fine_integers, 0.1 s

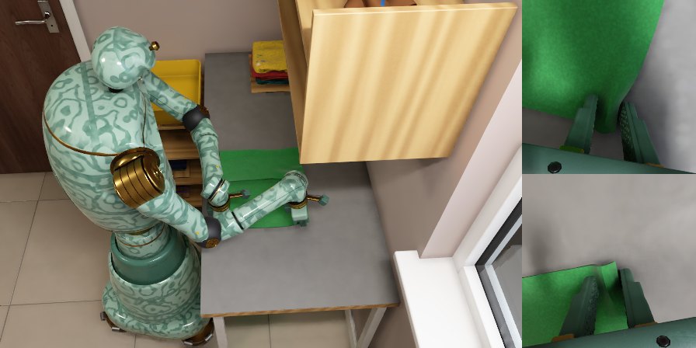R 524 -219 815, 21 1 -98, -27 -96 -7, 25. L 283 -149 815, 13 5 -99, -27 -96 -8, 25. Base. Camera 104 -1034 2193, 20 59 -78, 95 -32 0
52412,-21925,81538,-30518,4375,-3237,2469,28262,-14878,81479,-30375,4283,-1856,2492,0,0,0

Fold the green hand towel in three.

52382,-22121,81284,-30579,4371,-3213,2178,28253,-14994,81346,-30475,4287,-1827,2193,-1,-14,-1
